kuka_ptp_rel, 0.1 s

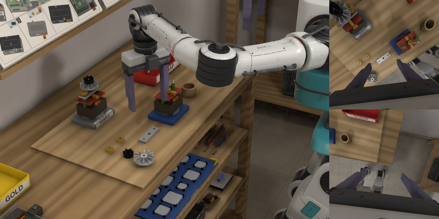R joints 107 43 -83 120 -70 100 -101, 355 -153 205, 0 0 -100, 0 -100 0, 128. L joints 103 60 -98 92 96 -92 1, 485 358 127, 0 0 -100, -51 -86 0, 95. Torso joints 362. Base. Camera -199 1517 955, 40 -74 -54, -89 -46 -3

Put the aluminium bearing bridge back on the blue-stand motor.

L: PTP_REL {A1 -2.12, A2 0.07, A3 -0.47, A4 -0.10, A5 -0.98, A6 2.25, A7 7.33}
